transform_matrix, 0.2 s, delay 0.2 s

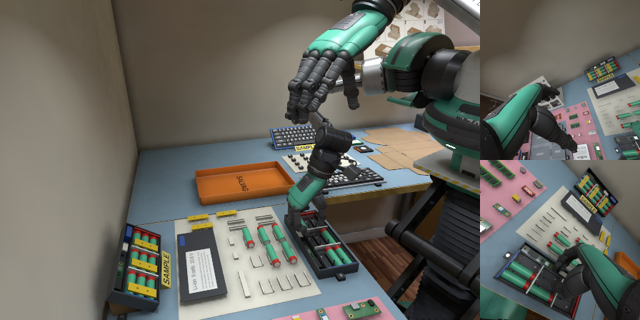R 411 -137 68, -30 5 -95, 93 -22 -31, 26, tips 15 26 125, 23 67 125, 6 67 125, -10 41 61, -22 40 55. L 519 -9 409, 0 0 -100, -100 0 0, 96, tips 15 12 123, 21 -106 124, 4 -106 125, -13 -107 122, -28 -104 102. Base. Camera 833 347 531, -39 -82 -41, -90 44 -3
right matrix: 0.220 0.927 -0.305 0.411 0.975 -0.215 0.051 -0.137 -0.018 -0.308 -0.951 0.068; gripper: 0.026; thumb: 0.015 0.026 0.125; index: 0.023 0.067 0.125; middle: 0.006 0.067 0.125; ring: -0.010 0.041 0.061; little: -0.022 0.040 0.055
left matrix: -0.001 -1.000 0.001 0.519 -1.000 0.001 0.000 -0.009 0.000 -0.001 -1.000 0.409; gripper: 0.096; thumb: 0.015 0.012 0.123; index: 0.021 -0.106 0.124; middle: 0.004 -0.106 0.125; ring: -0.013 -0.107 0.122; little: -0.028 -0.104 0.102
base: 0.000 0.000 0.000

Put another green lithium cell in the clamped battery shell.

right matrix: 0.224 0.974 -0.037 0.510 0.974 -0.224 0.001 -0.142 -0.008 -0.036 -0.999 0.061; index: 0.024 0.067 0.125; ring: -0.010 0.041 0.063; little: -0.021 0.039 0.058
left matrix: -0.001 -1.000 0.000 0.519 -1.000 0.001 0.000 -0.009 0.000 0.000 -1.000 0.408
